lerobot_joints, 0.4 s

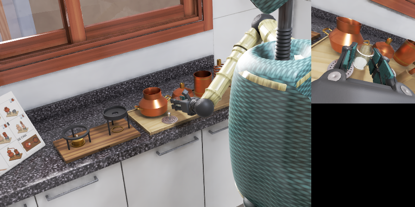R joints 100 50 43 129 -3 92 126, 710 -294 1020, 91 -31 -26, -32 -95 0, 43. Torso joints 778. Base. Camera -417 1027 1896, 62 -64 -45, -74 -66 -9
{"j1.pos": 100.1, "j2.pos": 50.1, "j3.pos": 42.8, "j4.pos": 129.5, "j5.pos": -2.8, "j6.pos": 91.6, "j7.pos": 125.6, "grip.pos": 38, "t1.pos": 778.1, "forward.pos": 0.0, "left.pos": 0.0, "turn_left.pos": 0.0}

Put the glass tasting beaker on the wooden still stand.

{"j1.pos": 97.2, "j2.pos": 39.2, "j3.pos": 49.0, "j4.pos": 127.2, "j5.pos": 4.6, "j6.pos": 98.7, "j7.pos": 126.2, "grip.pos": 35, "t1.pos": 776.1, "forward.pos": 0.0, "left.pos": 0.0, "turn_left.pos": 0.0}
